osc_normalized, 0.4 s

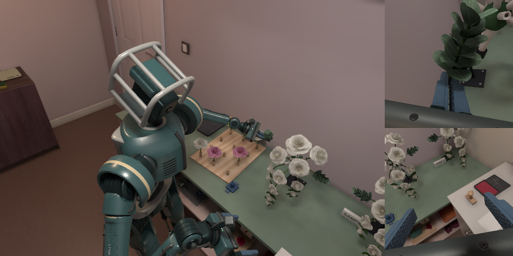R 439 -176 412, 63 59 -51, 68 -73 0, 110. L 416 551 230, 96 8 -28, -8 -84 -53, 4. Base. Camera 451 -627 1147, -31 73 -61, 92 40 2

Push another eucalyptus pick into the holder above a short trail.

[0.000, 0.000, 0.000, 0.000, 0.000, 0.000, -1.00, 0.341, -0.275, 0.217, 0.372, -0.375, -0.197, 1.00, 0.000, 0.000, 0.000]
